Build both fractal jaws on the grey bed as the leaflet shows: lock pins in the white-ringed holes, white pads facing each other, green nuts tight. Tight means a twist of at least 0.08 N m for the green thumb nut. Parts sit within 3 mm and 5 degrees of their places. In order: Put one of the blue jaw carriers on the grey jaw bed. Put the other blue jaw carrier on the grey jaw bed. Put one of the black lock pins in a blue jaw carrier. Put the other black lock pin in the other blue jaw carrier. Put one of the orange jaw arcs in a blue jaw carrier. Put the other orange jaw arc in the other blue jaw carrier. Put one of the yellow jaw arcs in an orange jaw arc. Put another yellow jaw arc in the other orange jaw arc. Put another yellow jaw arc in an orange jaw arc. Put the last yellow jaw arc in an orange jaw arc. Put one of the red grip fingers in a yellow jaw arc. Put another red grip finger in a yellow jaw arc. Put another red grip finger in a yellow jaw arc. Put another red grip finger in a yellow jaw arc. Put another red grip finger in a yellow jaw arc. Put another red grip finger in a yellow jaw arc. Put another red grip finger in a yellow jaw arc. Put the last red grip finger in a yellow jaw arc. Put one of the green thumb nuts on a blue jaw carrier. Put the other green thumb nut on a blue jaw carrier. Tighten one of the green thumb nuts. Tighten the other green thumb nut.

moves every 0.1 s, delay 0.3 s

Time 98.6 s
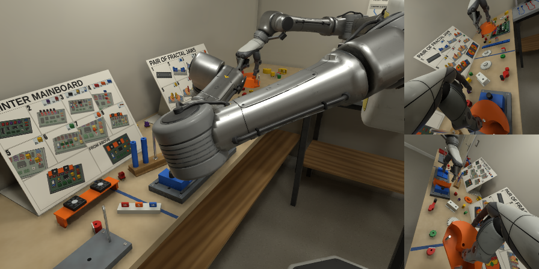C528 R548588552500600500408500461036t512513634i516582635m507549568r489546560e657544574 L507602471505600502515502401047t512493634i517406635m507453580r489456571e498558357

Rt501530494
Rt501530494 L500499499
R501493499500492500500t501530494 L499489494
R502484499500481500500t501530494 L497476486500500501500
R502478499500475500500t501530494 L493476471500502501500
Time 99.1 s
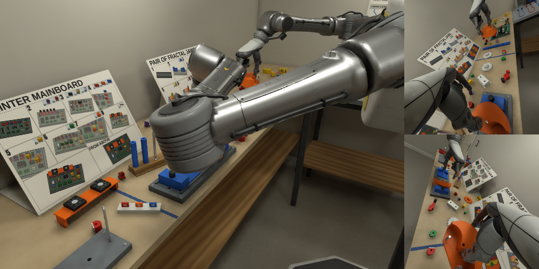C528 R548588552500600500408500461036t512513634i516582635m507549568r489546560e657544574 L507598471505600502515501401047t512493634i517406635m507453580r489456571e497556357

R502477498500473500500t501530494 L489486455499503501500
R502476497500471500500t501530494 L486494446499503501500
R502475497500471499500t501530494 L485497443499503502500
R502477499500473499500t501530494 L485498443499504501500
